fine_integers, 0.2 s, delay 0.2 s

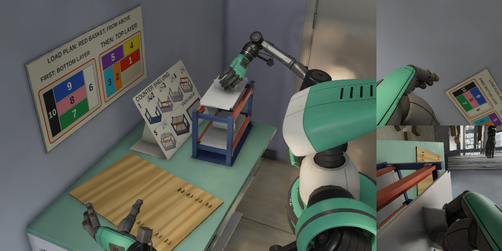R 328 -669 1080, 67 -6 -74, 3 100 -6, 0, tips 16 40 124, 21 55 125, 4 52 125, -12 49 121, -28 51 109. L 572 185 1191, 17 -98 4, -98 -17 6, 96, tips 15 12 123, 21 -106 124, 4 -106 125, -13 -107 122, -28 -104 102. Base. Camera 314 899 1886, 9 -84 -54, -99 -10 -2
32802,-66853,108038,70,24115,-793,0,1555,3979,12414,2138,5521,12538,362,5175,12504,-1188,4933,12134,-2800,5067,10912,57237,18493,119125,13198,-10459,13103,9600,1508,1197,12310,2111,-10565,12424,399,-10618,12530,-1256,-10690,12154,-2810,-10438,10221,0,0,0

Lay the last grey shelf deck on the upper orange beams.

32626,-66906,107742,83,24155,-838,0,1157,5476,11815,2045,4508,12140,453,4479,12109,-1240,4772,12014,-2796,5063,10912,57242,18599,119115,13190,-10453,13110,9600,1506,1196,12310,2112,-10563,12425,399,-10616,12531,-1257,-10692,12153,-2811,-10437,10222,13,14,1
